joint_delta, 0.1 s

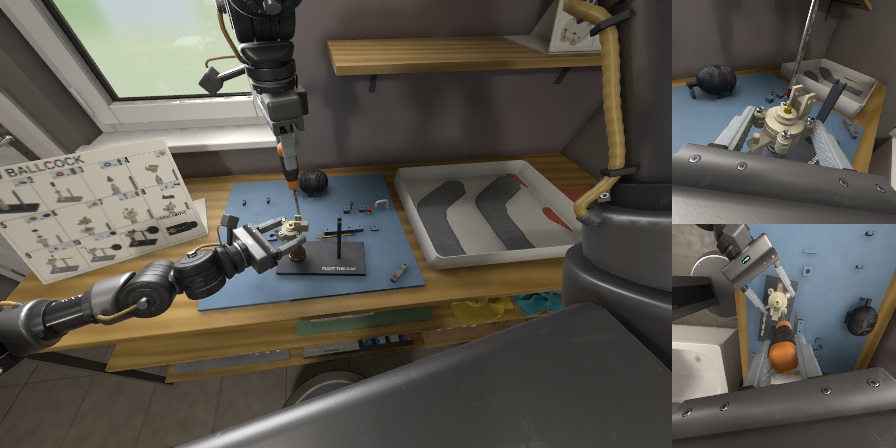R joints 144 -3 -131 90 -45 54 -93, 504 -36 1157, 0 0 -100, 99 14 0, 28. L joints 60 39 -90 125 2 -26 -117, 488 -10 966, 46 -86 -22, -88 -47 0, 72. Torso joints 705. Base. Head -16 50. Camera 124 -22 1397, 62 -18 -76, -28 -96 0

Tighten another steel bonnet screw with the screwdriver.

R502497496498504503213472 L501501499500497498502490 B500500500
